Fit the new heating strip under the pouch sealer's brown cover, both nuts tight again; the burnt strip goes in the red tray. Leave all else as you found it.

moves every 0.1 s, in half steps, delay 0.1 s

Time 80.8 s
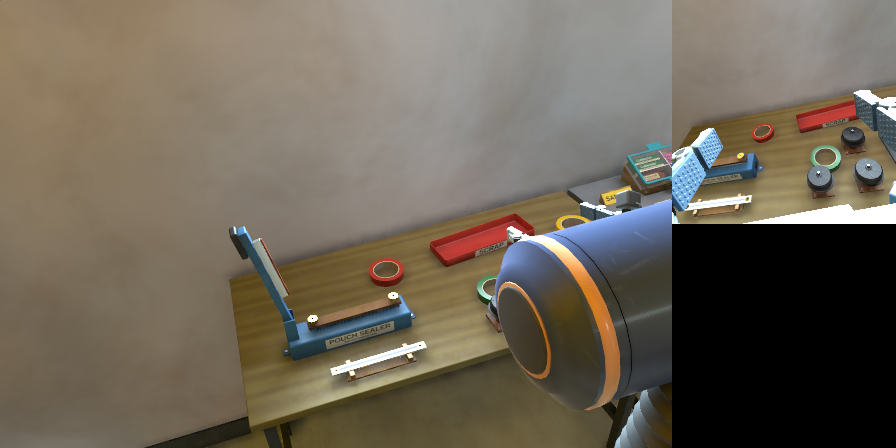C534 R575641441470525592595499532138e583586298

hold
B504501500
B514503500
B529507500
B542510500
B551512500
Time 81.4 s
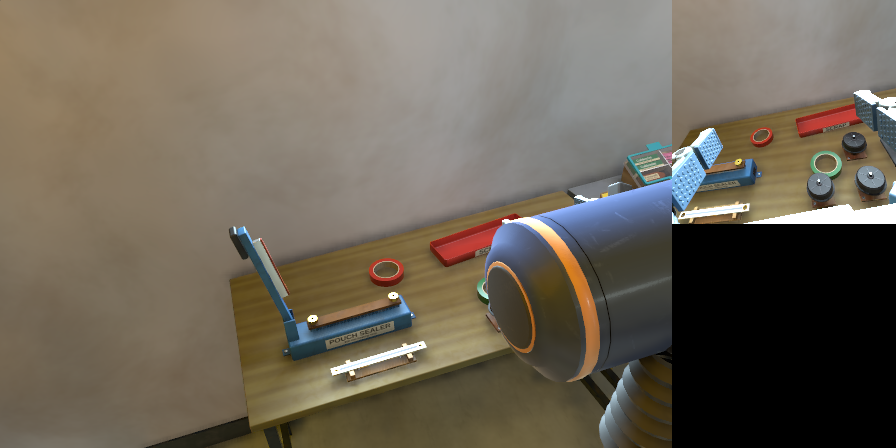C534 R574641449470525592595499531138e583586304

B557513500
B558514500
B557513500
B552512500
B543510501
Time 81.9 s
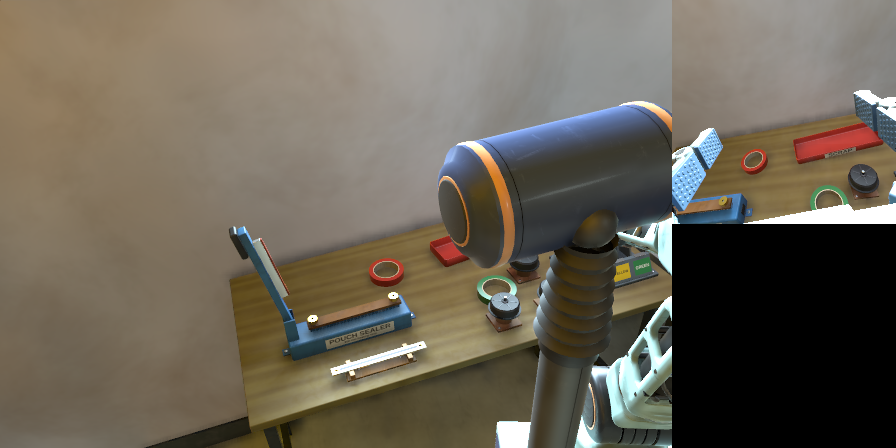C534 R570641484470525592595499531138e578586340

B530507501
B516504500
hold
hold
hold
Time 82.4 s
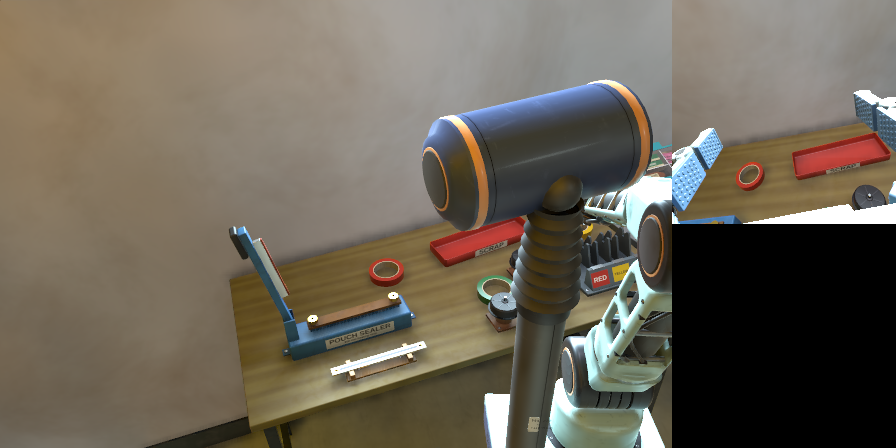C534 R569641492470525592595499532138e577586349

hold
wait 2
R495504503498498500500
R482512506496496499500
R462522511492492498500
R441534514488486497500
